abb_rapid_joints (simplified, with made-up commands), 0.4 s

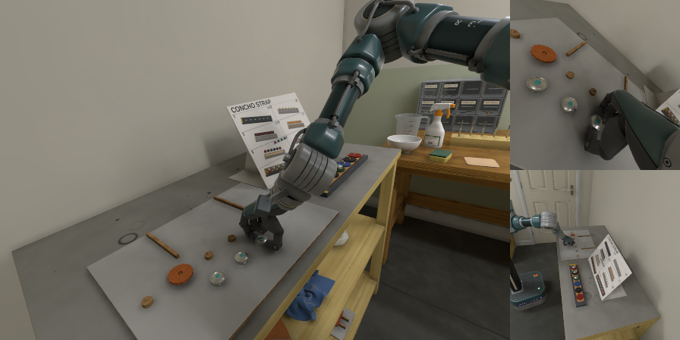R joints -64 138 33 124 39 -55 116, 497 -171 3, 1 1 -100, 98 -21 1, 13, tips 17 27 106, 18 66 107, 6 44 69, -10 40 61, -21 39 55. Torso joints 653. Base. Camera 283 194 352, 47 -80 -37, -88 -47 -9
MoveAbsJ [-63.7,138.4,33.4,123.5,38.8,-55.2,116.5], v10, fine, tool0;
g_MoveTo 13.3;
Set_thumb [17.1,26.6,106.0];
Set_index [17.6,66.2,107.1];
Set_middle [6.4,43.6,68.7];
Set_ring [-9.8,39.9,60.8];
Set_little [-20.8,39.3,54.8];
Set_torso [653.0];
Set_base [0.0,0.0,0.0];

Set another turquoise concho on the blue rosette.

MoveAbsJ [-62.9,138.2,33.3,123.9,39.5,-55.2,116.0], v10, fine, tool0;
g_MoveTo 0.0;
Set_thumb [17.5,30.6,104.0];
Set_index [18.7,59.0,104.9];
Set_middle [6.4,43.6,64.8];
Set_ring [-9.8,40.9,57.1];
Set_little [-21.2,40.4,52.3];
Set_base [-0.1,-0.1,0.0];
